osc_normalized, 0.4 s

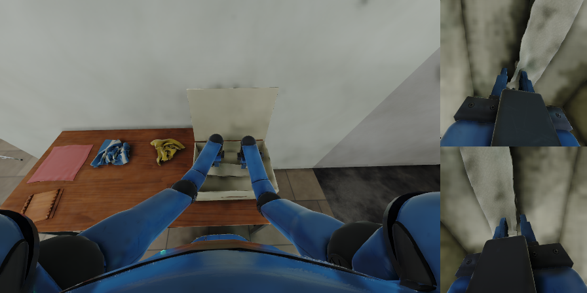R 564 -168 54, 0 0 -100, 100 0 0, 29. L 582 -1 57, 0 0 -100, -100 1 0, 29. Base. Camera 104 -3 874, 60 -2 -80, -4 -100 0

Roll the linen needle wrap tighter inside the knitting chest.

[0.001, 0.000, -0.008, 0.000, 0.000, 0.000, 0.38, -0.004, -0.001, -0.020, 0.000, 0.000, 0.000, 0.39, 0.000, 0.000, 0.000]
